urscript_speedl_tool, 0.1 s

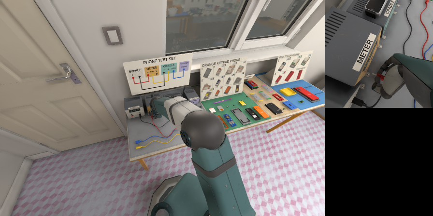R -85 669 444, -68 71 18, 73 67 10, 1, tips 18 34 107, 19 56 108, 7 45 62. Base. Head 46 52. Camera 696, 0 79 61, 100 0 0

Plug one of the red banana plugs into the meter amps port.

speedl(in_tool([-0.007, -0.006, 0.000, 0.00, -0.04, 0.06]), a=5)
rq_move(255)
set_thumb([0.000, 0.000, 0.000])
set_index([0.000, 0.000, 0.000])
set_middle([0.000, 0.000, 0.000])
set_base([0.000, 0.000, 0.00])
set_head([0.00, 0.00])
